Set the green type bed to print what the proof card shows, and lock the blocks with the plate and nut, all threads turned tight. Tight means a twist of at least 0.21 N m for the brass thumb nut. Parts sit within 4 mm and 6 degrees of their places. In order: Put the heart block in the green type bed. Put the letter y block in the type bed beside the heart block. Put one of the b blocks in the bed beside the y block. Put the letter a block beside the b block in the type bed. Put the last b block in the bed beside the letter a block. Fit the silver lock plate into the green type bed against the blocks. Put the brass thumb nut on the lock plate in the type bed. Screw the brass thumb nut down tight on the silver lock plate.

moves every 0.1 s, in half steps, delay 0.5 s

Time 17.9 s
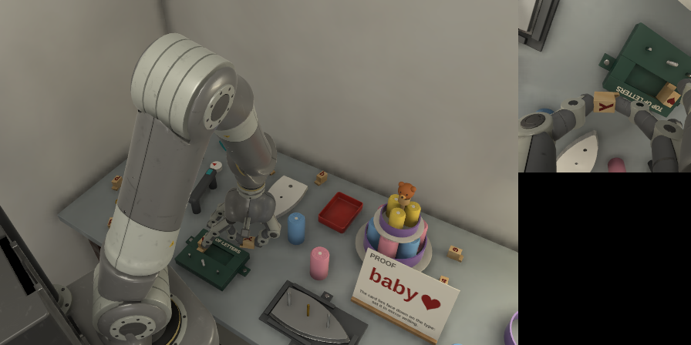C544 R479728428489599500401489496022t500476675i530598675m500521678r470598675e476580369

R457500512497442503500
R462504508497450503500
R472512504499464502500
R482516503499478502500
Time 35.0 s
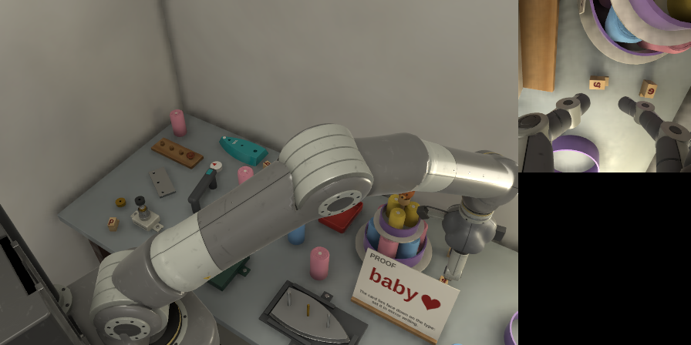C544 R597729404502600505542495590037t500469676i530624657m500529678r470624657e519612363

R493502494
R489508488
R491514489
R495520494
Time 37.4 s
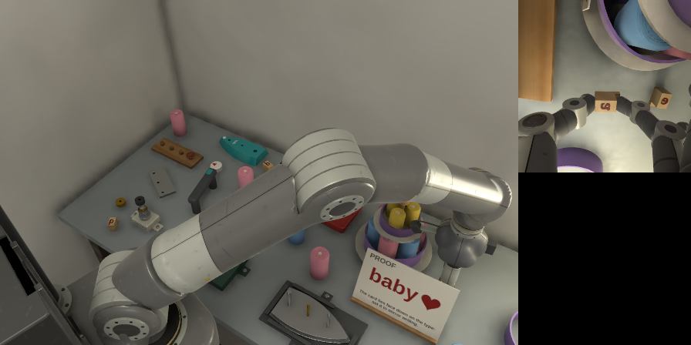C544 R595733402503600506542494590022t500477676i530607670m500523678r470607670e518611362

R499410504i500497501r500497501
R492394500500496500500
R485382500499492502500
R480378498499486502500e458456486
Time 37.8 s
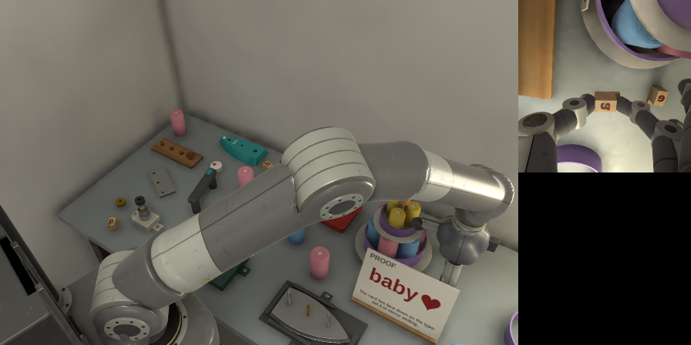C544 R596728404503600506542494590022t500477676i530598675m500523678r470598675e517610362

R470382497500480500500e453456482
R453390497502470501500
R434402497501458502500
R413430497501446502500
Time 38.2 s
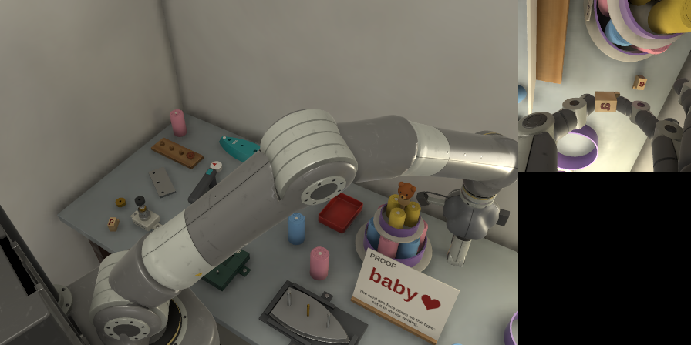C544 R594705404503600506539493592022t500477676i530595676m500523678r470595676e509600361

R397464495501436502500
R389502495501430502500
R387528496501428502500
R388544498503428503500
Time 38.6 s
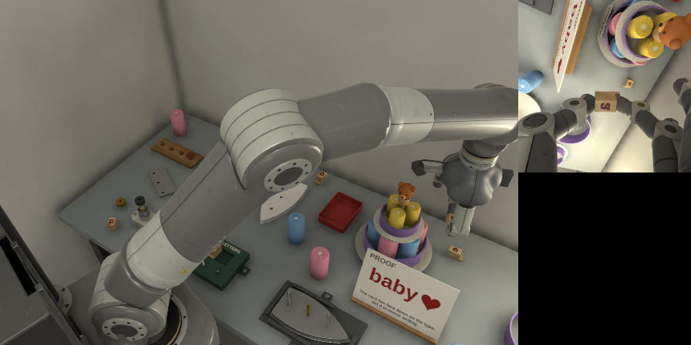C544 R584681403502600507517492598022t500477676i530595676m500523678r470595676e496590357

R387550500503428503500
R388552505501428504500
R391552510501430504500
R394550515501430504500
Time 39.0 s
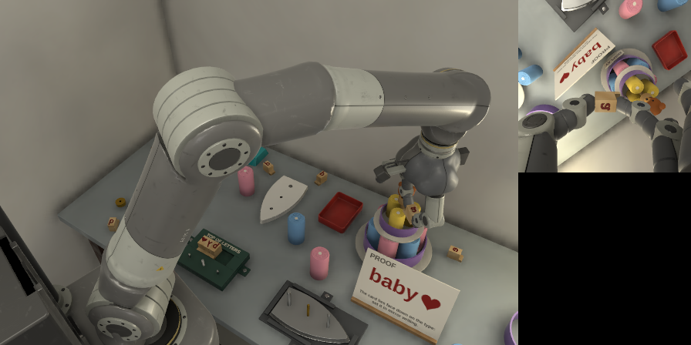C544 R561679402498600508467492594022t500477676i530595676m500523678r470595676e479580353

R392550518501430502500
R393550525501430502500
R393550529501430504500
R396550534499430504500
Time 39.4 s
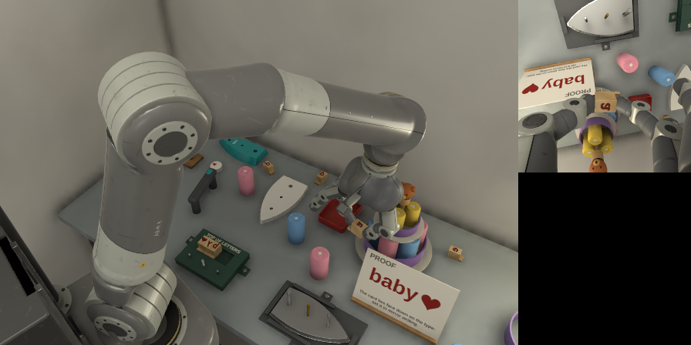C544 R536691403492599507423489563022t500477676i530595676m500523678r470595676e467576354

R398548537499430504500
R396548540501430504500e524504509
R398550543501430504500
R400552544499432504500
